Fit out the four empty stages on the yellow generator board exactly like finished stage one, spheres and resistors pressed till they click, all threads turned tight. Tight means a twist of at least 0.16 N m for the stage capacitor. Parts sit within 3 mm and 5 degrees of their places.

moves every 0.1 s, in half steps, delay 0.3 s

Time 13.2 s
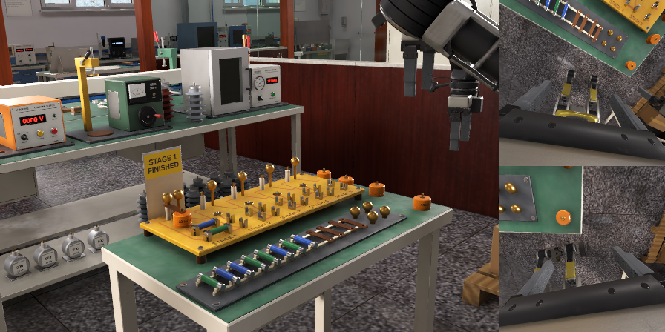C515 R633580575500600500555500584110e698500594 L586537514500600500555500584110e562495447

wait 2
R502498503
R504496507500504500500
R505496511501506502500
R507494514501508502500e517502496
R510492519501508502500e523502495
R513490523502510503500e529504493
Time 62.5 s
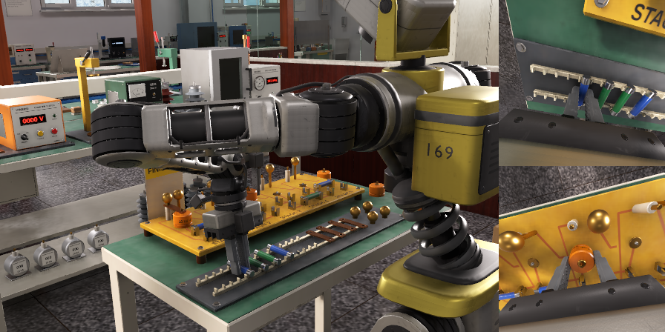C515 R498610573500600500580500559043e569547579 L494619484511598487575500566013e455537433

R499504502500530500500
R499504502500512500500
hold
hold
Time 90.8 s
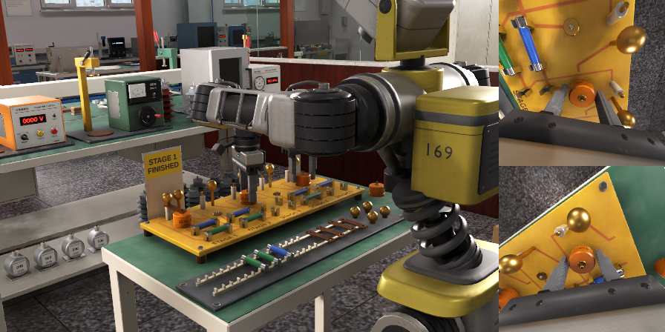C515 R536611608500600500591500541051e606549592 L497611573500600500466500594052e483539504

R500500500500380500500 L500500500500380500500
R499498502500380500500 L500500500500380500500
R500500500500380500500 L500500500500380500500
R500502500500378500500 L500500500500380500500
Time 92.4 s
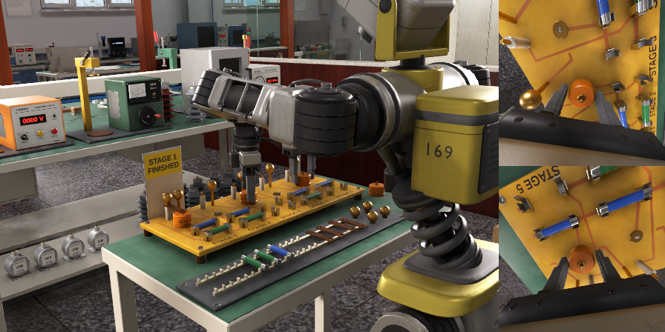C515 R536611608500600500418500443051e606547592 L498611573500600500519500402052e485533505

R500500500500520500488 L500500500500526500488
R500500500500542500500 L500500500500554500500
R500500500500576500500 L498500499500584500500
R500500500500604500500 L500500500500606500500
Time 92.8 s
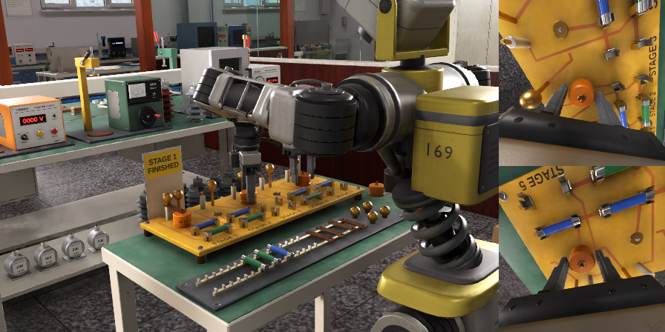C515 R536611608500600500419500441051e606546592 L498611573500600500517500401052e486532505

R500500500500618500500 L500500500500618500500
R500500500500620500495 L500500500500622500495
R500500500500620500500e500502500 L500500500500622500500
R500500500500620500500 L500500500500620500500
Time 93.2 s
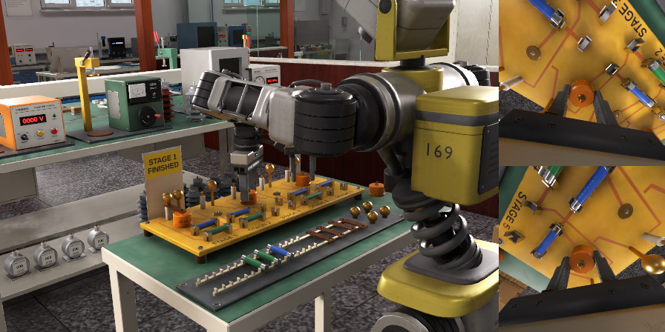C515 R537611608500600500400500498043e606547592 L498611573500600500453500412043e485534505

R500500500500620500500 L500500500500620500500
R500500500500622500500e500502500 L500500500500620500500
R500500500500622500500 L500500500500620500500
R500500500500620500500 L500500500500620500500
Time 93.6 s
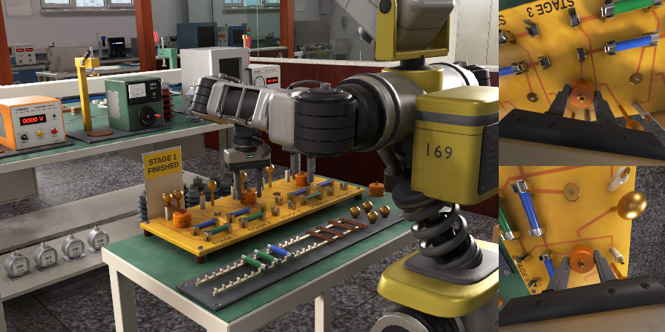C515 R537611608500600500427500568043e606548592 L498611573500600500405500470043e484536505

R500500500500620500500e497502501 L500500500500622500500
R500500500500620500500 L500500500500622500500
R500500500500620500500 L500500500500620500500
R500500500498622499500e498504499 L500500500500620500500
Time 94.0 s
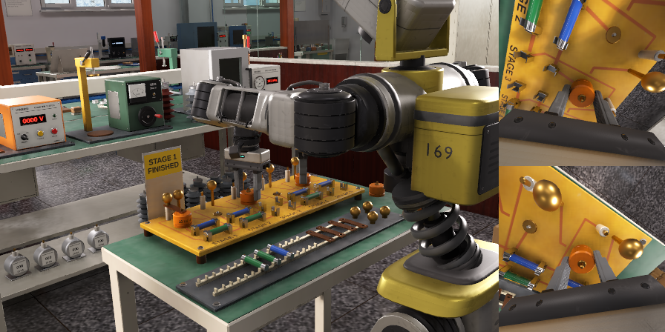C515 R537611608500600500518500598043e607549592 L497611573500600500423500564043e484538504

R500500500498622499500 L500500500500620500500
R500500500500620500500 L500500500500620500500
R500500500500620500500e500502500 L500502500500622500500
R500500500500620500500 L500502500500622500500
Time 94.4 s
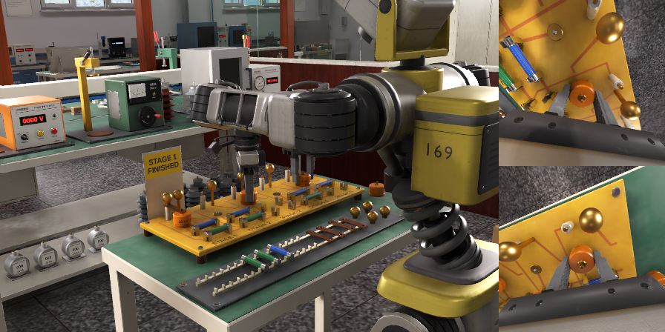C515 R537611608500600500588500548043e607549592 L497611573500600500501500600043e483539504

R500500500500622500500 L500502500500620500500
R500500500500622500500 L500502500500616500500
R500502500500620500500e497500501 L500502500500596500500
R500502500498614499500 L500500500500570500500
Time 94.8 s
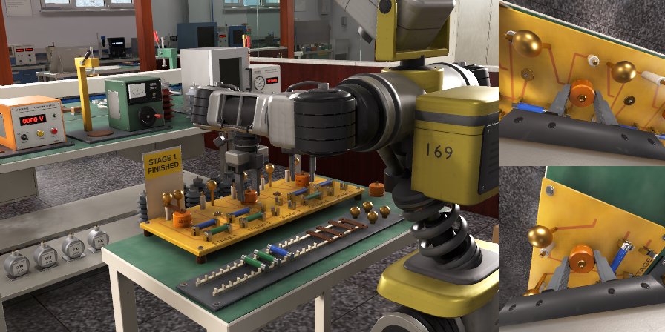C515 R536611608500600500593500463043e607550591 L497611573500600500578500562043e483540504

R500502500498590499500 L500500500500540500500
R500500500500560500500
R500500500500530500500
hold
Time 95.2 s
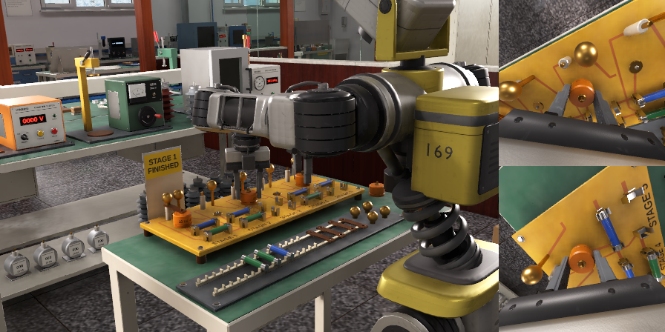C515 R536611608500600500541500409043e606551591 L498611573500600500600500508043e483541504

R500500500500502500500
hold
hold
R500500500500482500510 L500500500500474500510
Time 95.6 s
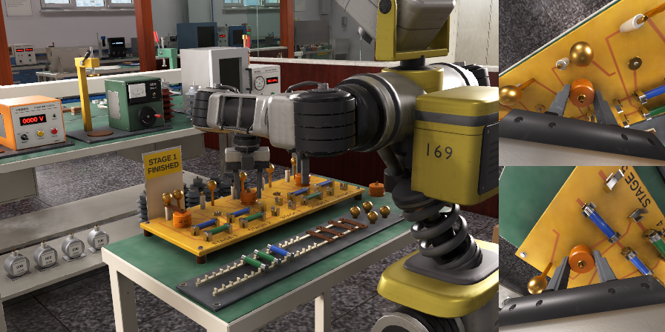C515 R536611608500600500514500401043e606552591 L498611573500600500600500502043e483541504

R500500500500458500508 L500500500500446500508e502490501
R500500500500424500500 L500500500500416500500
R500500500500396500500 L500500500500392500500
R500500500500382500500 L500502500500382500500
R500500500500380500500e499492502 L500500500500380500500
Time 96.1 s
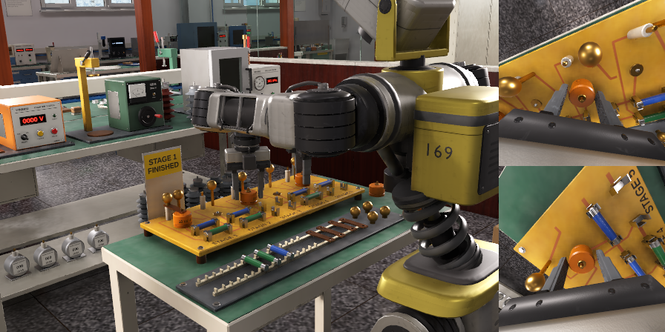C515 R536611608500600500528500404051e606552591 L498611573500600500598500520051e483540504

R500500500500380500500 L500500500500380500500
R500500500500380500500 L500500500502380501500
R500500500500378500500e499492502 L500500500502380501500
R500500500500378500500 L500498500500378500500
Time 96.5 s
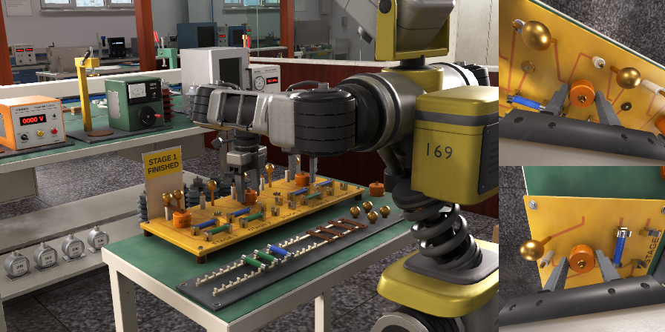C515 R536611608500600500589500455051e606551591 L498611573500600500551500586051e484539504

R500500500500380500500 L500500500501378498500
R500502500500380500500 L500500500500380500500
R500500500500380500500e499492502 L498500499500380500500
R500500500500380500500 L500500500500380500500
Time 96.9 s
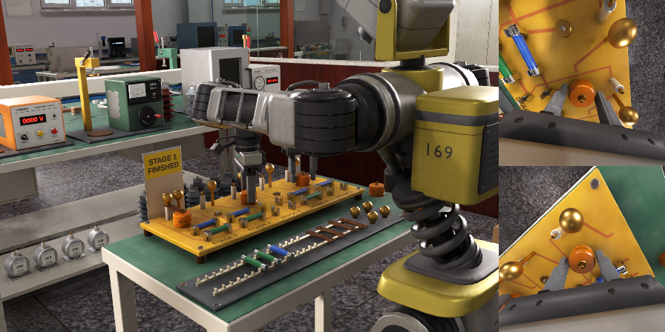C515 R536611608499600500591500541051e606549592 L497611573500600500466500594051e484538504

R500500500500380500500 L500500500500380500500e503488502
R500500500500380500500 L502500501500380500500
R500500500500380500500 L500500500500380500500
R500500500500380500500 L501502498500380500500
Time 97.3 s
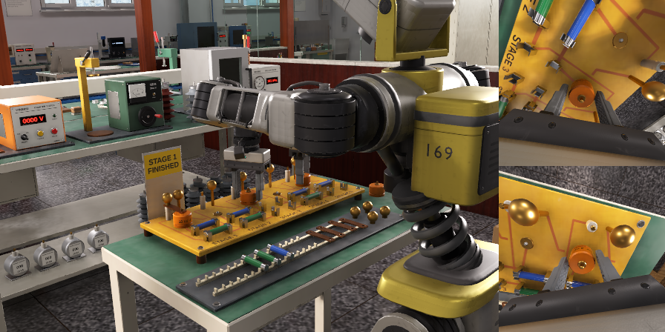C515 R536611608500600500526500596051e606549592 L497611573500600500406500533051e484538504

R500500500500378500500 L500498500500380500500
R500500500502378501500e501492503 L500500500500380500500
R500500500502380501500 L500500500500378500500e505488503
R500498500500380500500 L500500500500382500500
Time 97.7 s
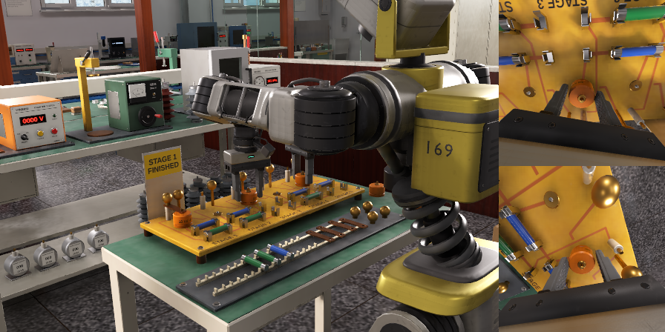C515 R536611608500600500442500582051e606548592 L497611573500600500415500448051e484536505

R500498500500380500500 L500498500500404500500
R500502500500384500500 L500502500500430500500
R500502500500410500500 L500500500500462500500
R500500500500440500500
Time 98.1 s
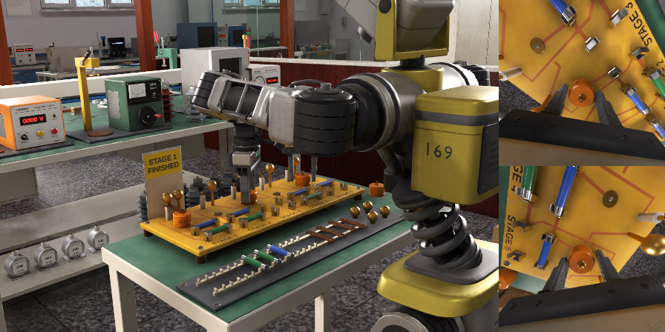C515 R536611608500600500402500517051e606546592 L497611573500600500476500403051e485533505

R500500500500470500500
hold
hold
hold
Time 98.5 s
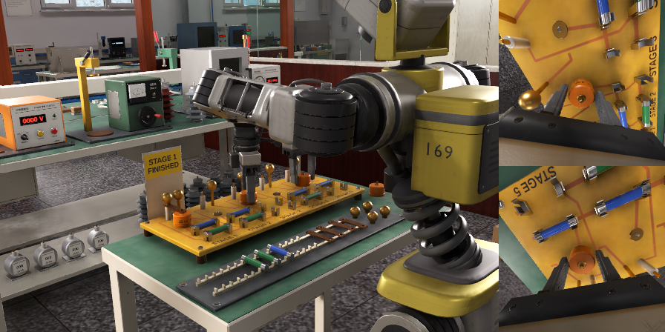C515 R537611608500600500415500447051e606547592 L498611573500600500519500402051e485533505

R500498500500520500485 L500500500500524500485
R500498500500542500500 L500500500500554500500
R500500500500576500500e502494501 L500500500500584500500
R500500500500604500500 L500500500500606500500
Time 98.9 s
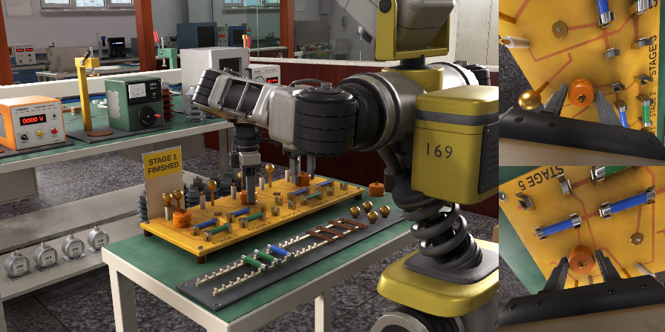C515 R537611608500600500419500441050e606547592 L498611573500600500517500401051e485533505

R500500500500618500500 L500500500500618500500
R500500500500620500490 L500500500500622500500
R500500500500620500500 L500500500500622500490
R500500500500620500500e500498500 L500500500500620500500
